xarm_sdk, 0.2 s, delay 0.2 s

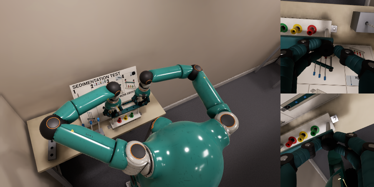R 371 42 1007, -1 0 -100, -25 -97 0, 19, tips 0 -18 146, 12 18 147, -12 18 147. L 344 223 1008, 0 -1 -100, -14 99 -1, 18, tips 0 18 145, 12 -17 146, -12 -17 146. Base. Camera -137 381 1888, 52 -33 -79, -37 -92 14
right.set_servo_cartesian([370.8, 41.7, 1006.8, -179.9, 0.4, -14.5])
right.set_gripper_position(127)
right.move_thumb(0.0, -17.7, 145.9)
right.move_index(11.5, 18.1, 146.7)
right.move_middle(-11.5, 18.4, 146.8)
left.set_servo_cartesian([344.4, 223.4, 1007.7, -179.6, -0.1, -171.9])
left.set_gripper_position(124)
left.move_thumb(0.0, 18.2, 145.2)
left.move_index(11.5, -17.4, 146.4)
left.move_middle(-11.5, -17.2, 146.4)
base.move(0.0, 0.0, 0.0)

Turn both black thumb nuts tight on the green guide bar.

right.set_servo_cartesian([371.7, 40.3, 1006.4, -179.9, 0.3, -52.4])
right.set_gripper_position(11)
right.move_thumb(0.0, -5.7, 141.0)
right.move_index(11.5, 10.0, 143.5)
right.move_middle(-11.5, 9.4, 143.6)
left.set_servo_cartesian([345.3, 223.1, 1007.2, -179.7, -0.1, -209.4])
left.set_gripper_position(12)
left.move_thumb(0.0, 7.2, 141.2)
left.move_index(11.5, -9.1, 143.1)
left.move_middle(-11.5, -7.7, 143.2)
base.move(-0.1, 0.0, 0.0)
